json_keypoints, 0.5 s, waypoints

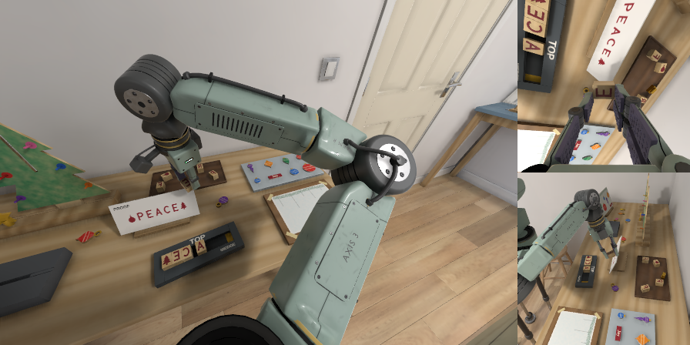R 620 11 151, 33 0 -95, 86 42 29, 31. Base. Camera 236 -31 446, 73 -28 -63, -36 -93 0
{"arm": {"points": [580.8, 11.3, 264.0, 597.9, 0.1, 143.1, 641.9, 21.5, 158.1]}, "base": [0.0, 0.0, 0.000]}

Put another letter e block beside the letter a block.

{"arm": {"points": [523.4, -10.3, 190.4, 482.6, -14.2, 75.1, 529.4, -9.7, 68.2]}, "base": [-0.1, -0.1, 0.000]}
